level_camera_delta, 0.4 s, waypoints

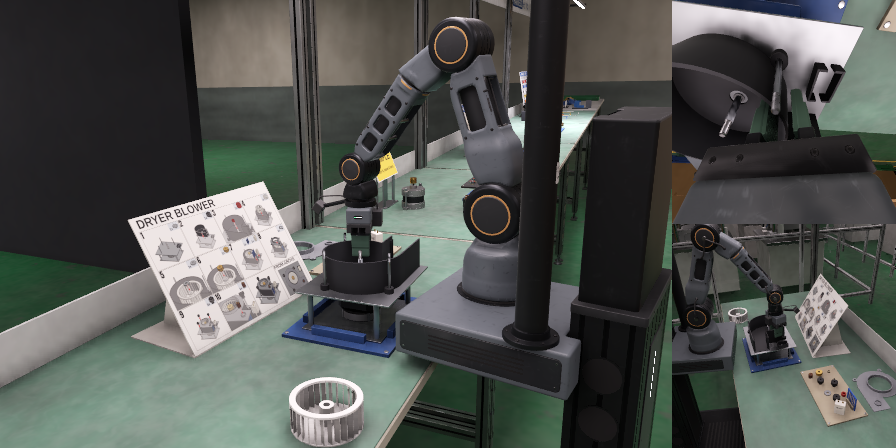R 45 409 1273, 0 100 0, 16 0 99, 20. Base. Camera 550, -1 26 96, 100 3 0

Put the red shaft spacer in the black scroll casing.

R500460501500500500500 B500500500
